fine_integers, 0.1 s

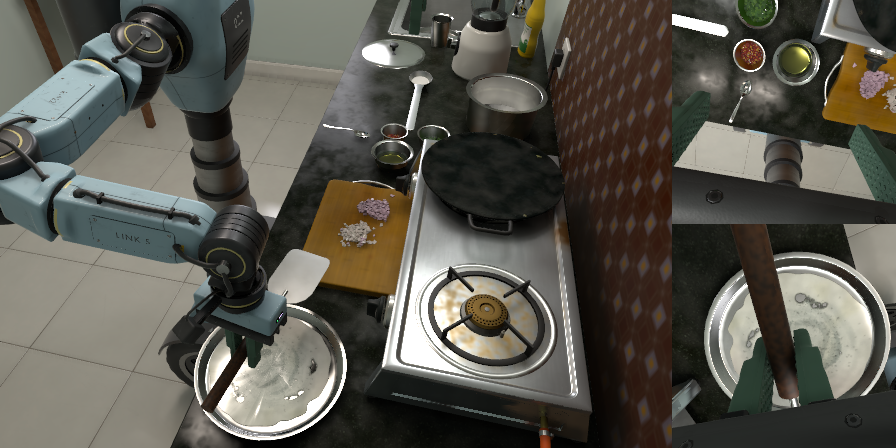R 316 -592 138, -3 -11 -99, -99 17 1, 17. L 457 104 359, 0 0 -100, 0 -100 0, 110. Camera 529 -942 774, -16 70 -70, 97 23 0
31607,-59202,13750,19685,-23316,1000,1700,45698,10394,35852,31414,12,1,11000

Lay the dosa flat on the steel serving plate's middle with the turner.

33977,-58786,12569,21698,-21830,823,19,45701,10414,35849,31414,12,-4,11000
